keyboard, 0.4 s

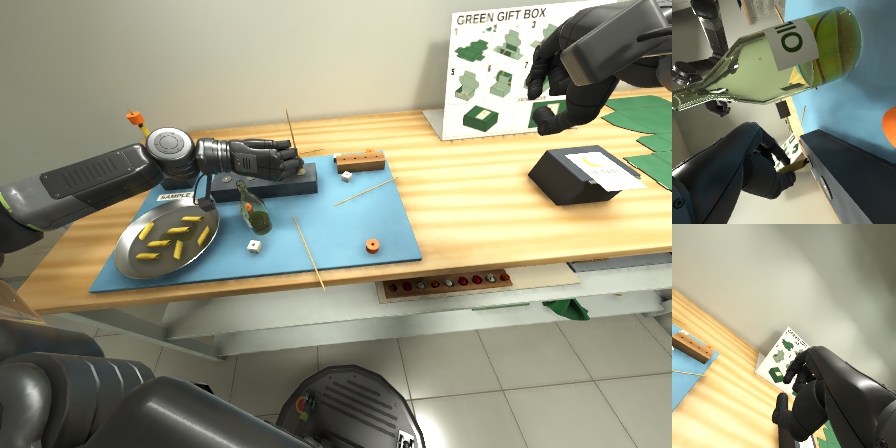R 235 143 280, 12 89 44, 1 -45 89, 5, tips 17 32 106, 18 62 108, 6 43 74, -10 40 66, -22 39 59. L -108 305 424, 54 38 75, -82 4 57, 2, tips 15 -34 125, 16 -57 125, 6 -44 73, -9 -41 64, -21 -39 58. Base. Head 20 43. Camera 397, -4 79 62, 100 6 0

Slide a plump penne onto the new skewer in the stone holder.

L> a2 s2 thumb 0 4 1 index 0 -3 1
